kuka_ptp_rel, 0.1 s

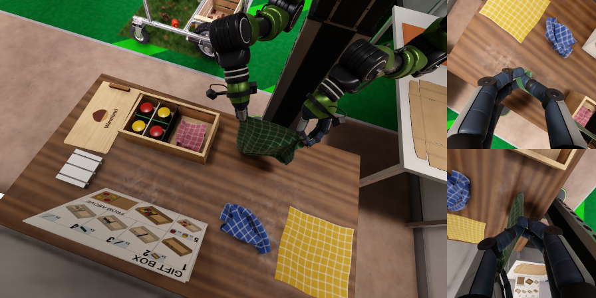R joints 15 -11 124 34 -87 150, 410 -223 291, -9 21 -97, -90 -43 -1, 0, tips 0 -4 145, 12 2 147, -12 4 148. L joints -44 -9 120 -8 -66 157, 416 -12 291, 34 20 -92, 51 -86 0, 0, tips 0 3 146, 12 -4 146, -12 -5 147. Torso joints 843. Base. Camera 776 -191 813, -41 -8 -91, -34 94 7

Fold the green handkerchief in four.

R: PTP_REL {A1 1.29, A2 -0.40, A3 -1.14, A4 1.47, A5 -0.29, A6 -1.48}
L: PTP_REL {A1 -0.18, A2 -0.56, A3 -0.51, A4 1.07, A5 0.69, A6 0.27}
